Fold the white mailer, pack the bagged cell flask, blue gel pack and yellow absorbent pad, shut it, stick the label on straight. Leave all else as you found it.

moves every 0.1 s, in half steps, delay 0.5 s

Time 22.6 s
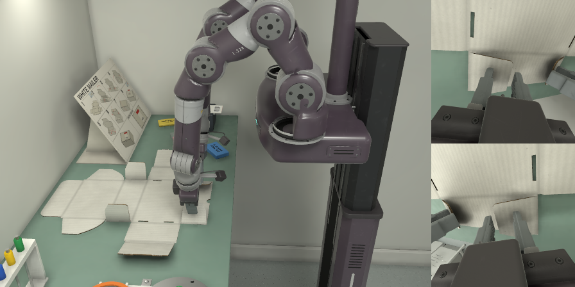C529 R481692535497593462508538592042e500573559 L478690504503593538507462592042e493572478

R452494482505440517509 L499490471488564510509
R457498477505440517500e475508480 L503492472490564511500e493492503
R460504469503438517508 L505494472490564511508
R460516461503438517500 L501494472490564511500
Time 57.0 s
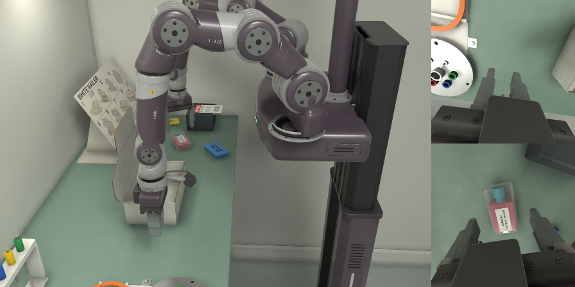C529 R461686617500600500593500536084e486563602 L458674457498600499508501600028e477550460

hold
hold
hold
R499526494500502500497
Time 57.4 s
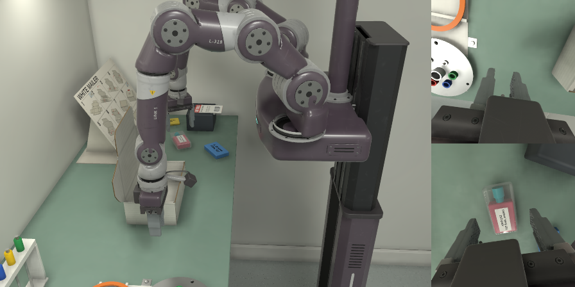C529 R462686617500600500593500536084e486563602 L458674457498600499508501600028e477550460

R496554489500504500500
R497558491500502500497
R501546496
R502532498500500502497
R502520500
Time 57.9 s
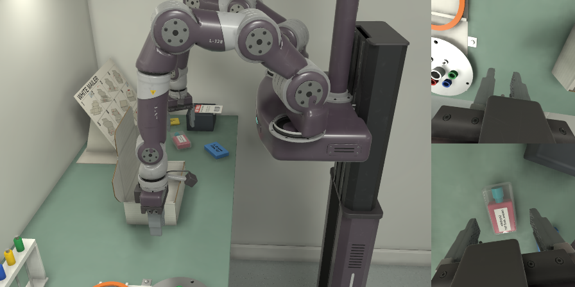C529 R462686617500600500593500536084e486563602 L458674457498600499508501600028e477550460

R502508498502500500497
hold
R500498498500500500500 L500500498
R502498500500500500497
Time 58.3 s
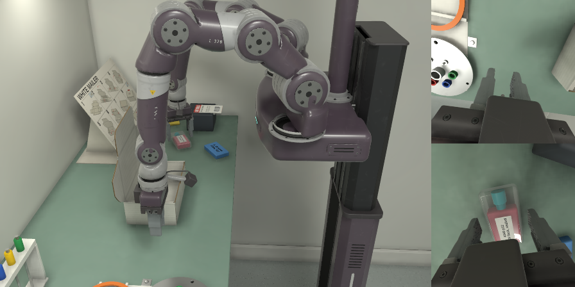C529 R461697615500600500594500534078e484573603 L458674457498600499508501600028e477550460

R502500500
R502500498500500502497
R502498498
R502498500500500500497
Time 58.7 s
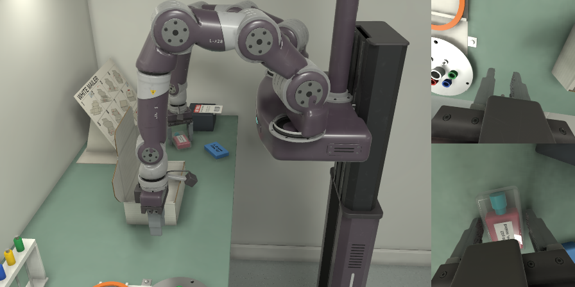C529 R461700615500600501594500534072e483576602 L458674457498600499508501600028e477550460

hold
R502498498500500500497
R502498498
R502498498500500500497
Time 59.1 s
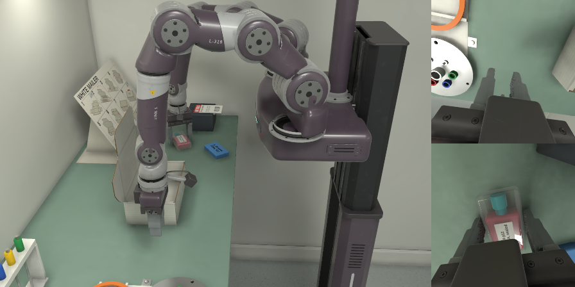C529 R461700615500600501594500534066e483576603 L458674457498600499508501600028e477550460

hold
R502498500500500500497
hold
hold
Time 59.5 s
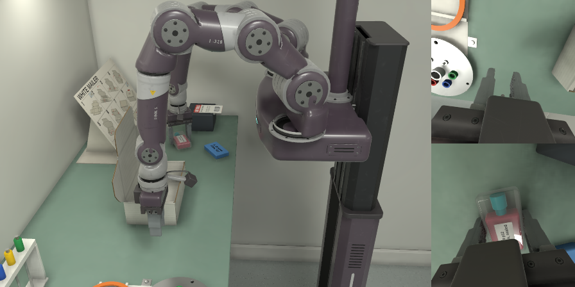C529 R461700615500600500594500534060e483576603 L458674457498600499508501600028e477550460

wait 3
R502452498
R503406496
R503384494
R503390484500496500500
R498420451500480500500
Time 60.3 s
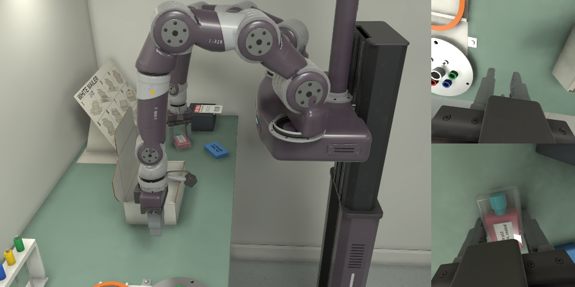C529 R461700615500600500594500534058e484576603 L458674457498600499508501600028e477550460

R492456416500466498500
R487484394500458498500
R486496388498456500500
R488500387498456500500
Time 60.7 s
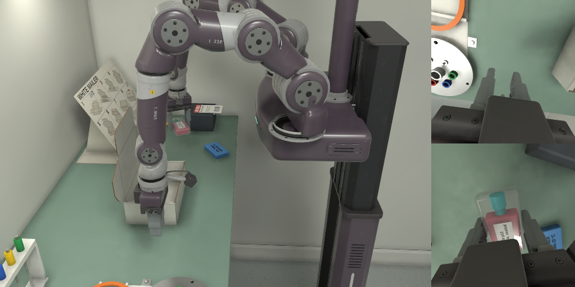C529 R461685615499600501594500534058e486562601 L458674457498600499508501600028e477550460

R488500387498456500500
R488500387498454500500
R488500387500454500500
R488502387500454500500
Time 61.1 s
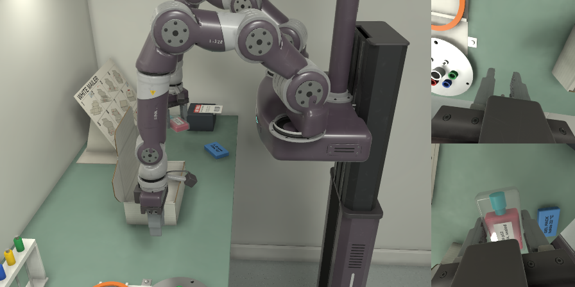C529 R459674600500600501585500553058e486551589 L458674457498600499508501600028e477550460

R488502387498456500500
R488500387498456500500
R486500386498454500500
R488500387498454500500
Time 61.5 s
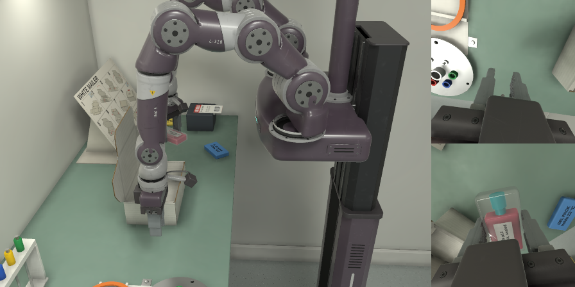C529 R457674576500600501563500577058e482550573 L458674457498600499508501600028e477550460

R489500395498458502500
R493500434498474502500
R498498475
R500498498498498500500
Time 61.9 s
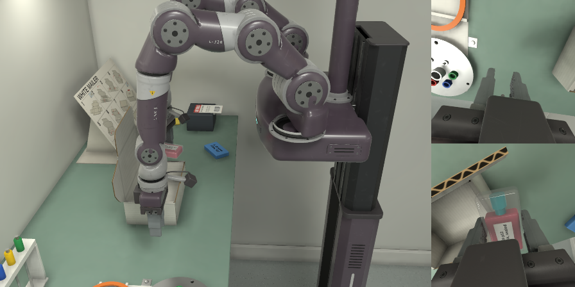C529 R454675552500600501535499594058e481552555 L458675457498600499508501600028e477550460

R502498502
hold
hold
hold
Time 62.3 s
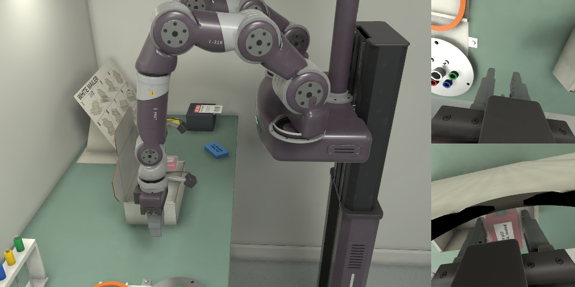C529 R452675532500600501507499600058e482554542 L458675457498600499508501600028e477550460

R496530497
R493564495
R496582497
R500582500
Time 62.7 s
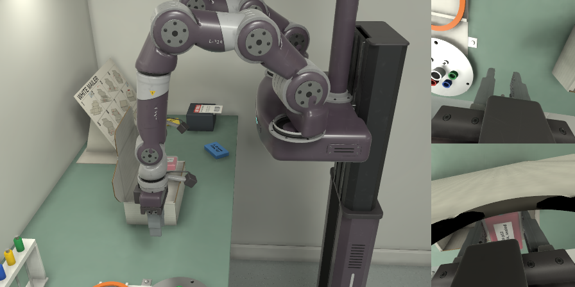C529 R452675532500600500507500600058e482555542 L458675457498600499508501600028e477550460

R502564500
R502542500
R504526501
R504518503500500502516
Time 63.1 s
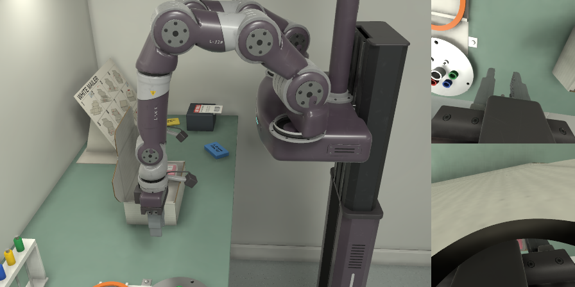C529 R451684531500600500507500600058e480561541 L458675457498600499508501600028e477550460

R500508502
hold
hold
hold
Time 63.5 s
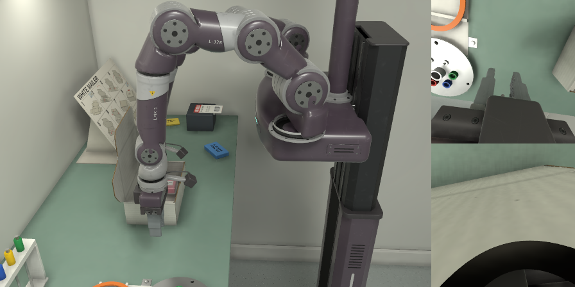C529 R451697531500600500507500600058e478574540 L458675457498600499508501600028e477550460

R504498501
hold
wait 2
R502456502
R504414503
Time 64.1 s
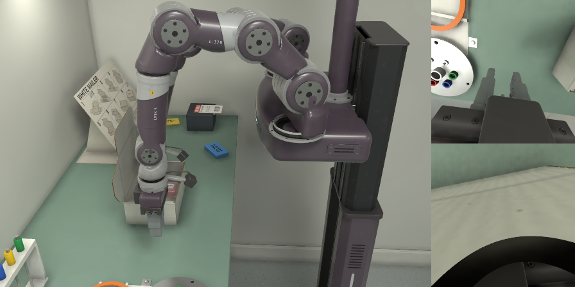C529 R450699531500600500507500600074e477576540 L458675457498600499508501600028e477550460

R506394503500502500500
R511398510500504500503
R527422535500514498500
R545452560500526498500
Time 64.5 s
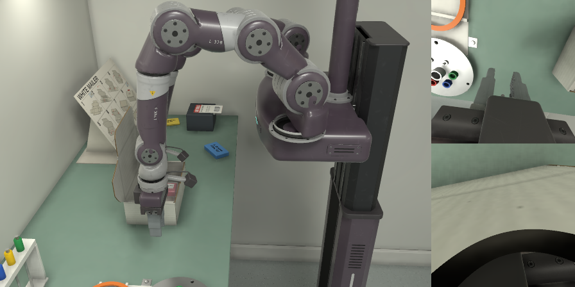C529 R451698531500600500507500600074e477576540 L458675457498600499508501600028e477550460

R556478578500534498500
R561492585500538500500
R565498588500538500500
R565500588500538498504
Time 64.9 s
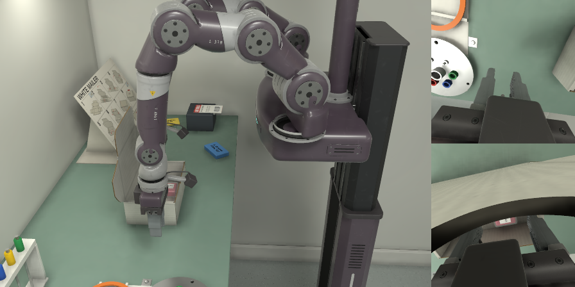C529 R452677532499600500509500600077e481558541 L458675457498600499508501600028e477550460

R565500586500538498500
R565500586500538500500
R563498587500538500500e531496572
R561498587500538498503
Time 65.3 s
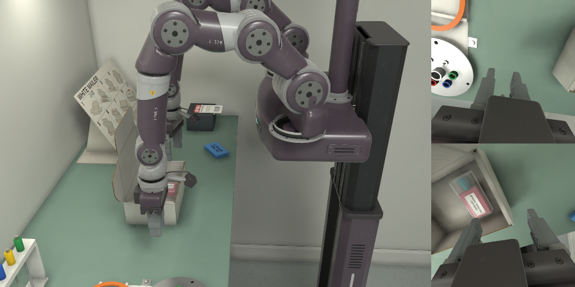C529 R463673549499600500534500594077e484548551 L458675457498600499508501600028e477550460

R563498587500540498500
R561496587500540500500
R561502585502538500500
R558512580502534500500
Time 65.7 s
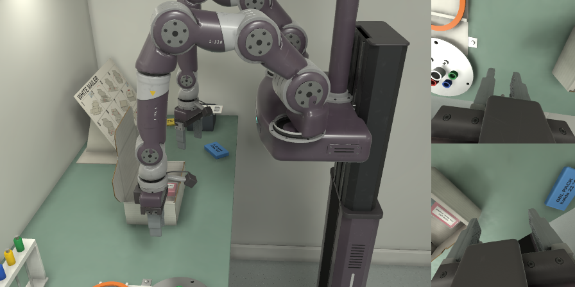C529 R476673567499600500558500581081e486546565 L458675457498600499508501600028e477550460

R543544558502526500500
R523570532500516498503
R510552512
R504518503
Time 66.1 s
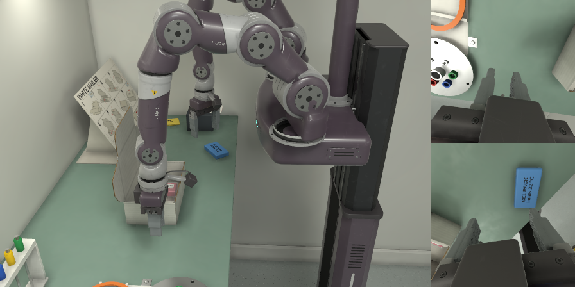C529 R488673585499600500579501562084e493545582 L458674457498600499508501600028e478550460

Re579508450
R504498499502500502500
hold
L502498500
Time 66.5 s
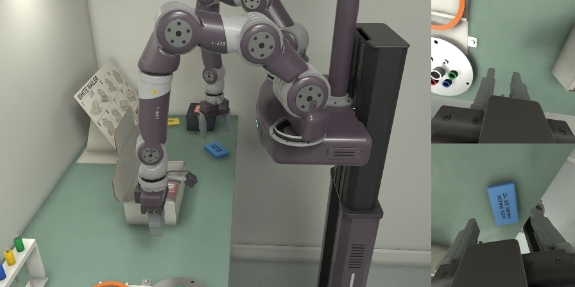C529 R496683596500600500588500548087e495554596 L458674457498600499508501600028e478550460

hold
hold
hold
R502498498
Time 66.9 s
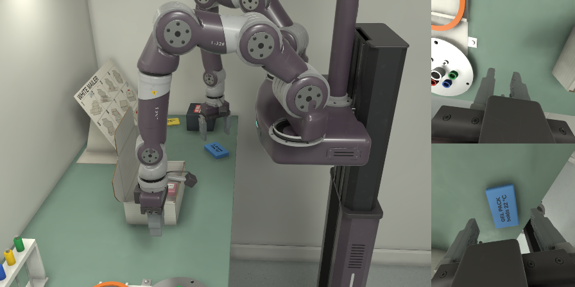C529 R496684596500600500588500548087e494556597 L458674457498600499508501600028e478550460

hold
R502498498
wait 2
R503534496500500500497
R505566497
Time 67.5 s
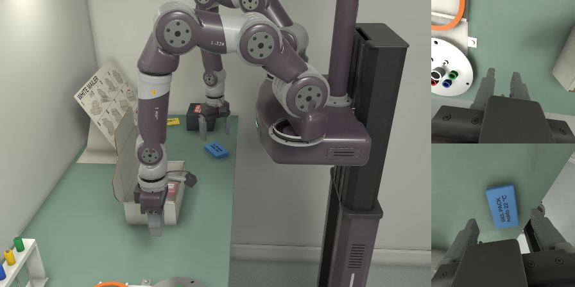C529 R496684596500600501588500548087e494556597 L458674457498600499508501600028e478550460

R504566499500498500500
R500548500500498500497
R502532498
R502520498500500502497
R502510500
R502502500502500500497
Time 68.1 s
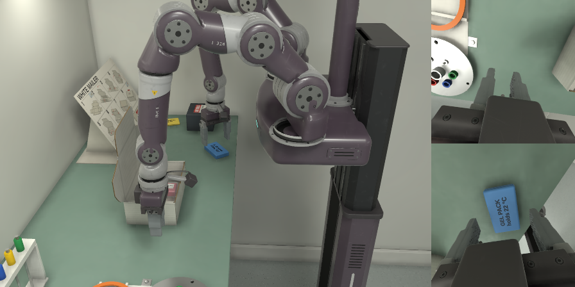C529 R496691595500600500588500548084e492563598 L458674457498600499508501600028e478550460

hold
R500498498500500500497
hold
R502500500500500500497
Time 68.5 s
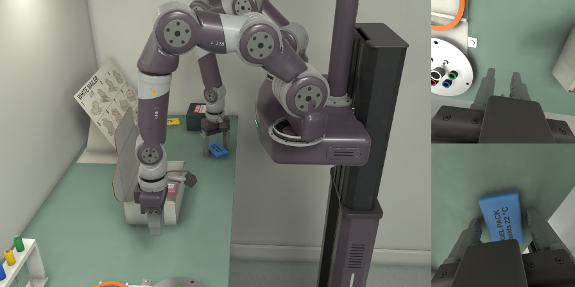C529 R496699595500600500587500549078e490572599 L458674457498600499508501600028e478550460

hold
R502498500500500500497
hold
R502498500500500500497
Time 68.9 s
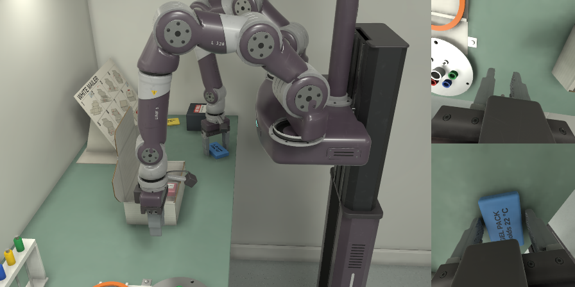C529 R496700595500600501587500549072e490572599 L458674457498600499508501600028e478550460

hold
R502498498500500500497
hold
R500498500500500502497
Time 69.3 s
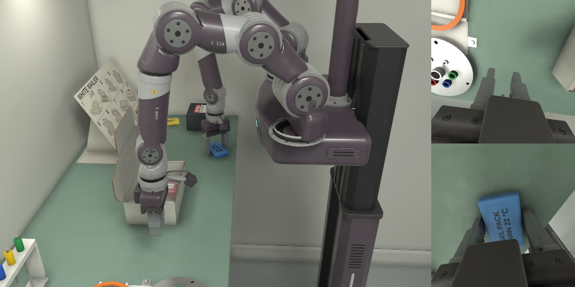C529 R496700596500600501587500549066e490572599 L458674457498600499508501600028e478550460

hold
R502500500500500500497
hold
hold
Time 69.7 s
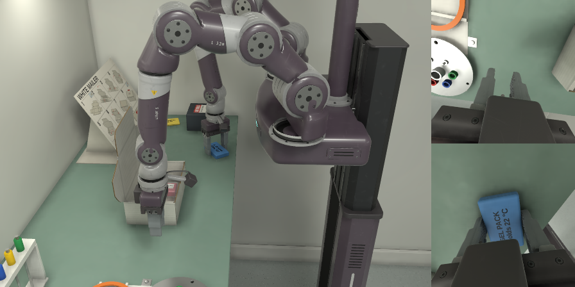C529 R496700596500600501587499549060e490572599 L458674457498600499508501600028e478550460

hold
hold
hold
hold
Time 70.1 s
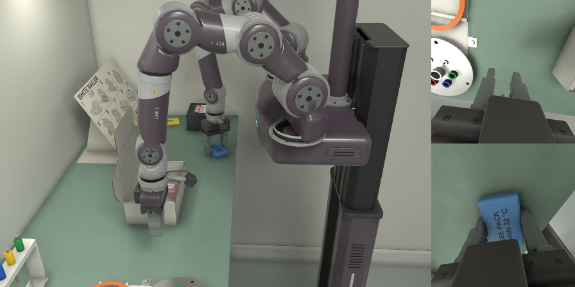C529 R496700596500600500587500549056e490572599 L458674457498600499508501600028e478550460

Re516500488 Le498500500
Re530500481 Le496500499
hold
hold
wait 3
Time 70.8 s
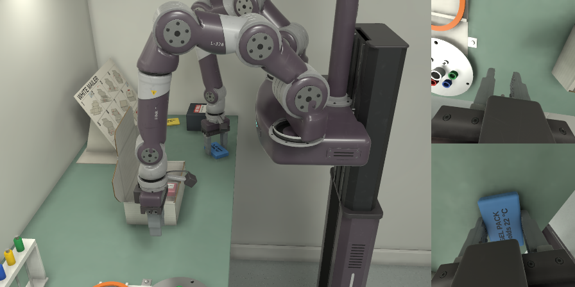C529 R496700596500600500587500549056e492572598 L458674457498600499508501600028e478550460

hold
R502456500
R502414498496500499500
R503394496494500501500
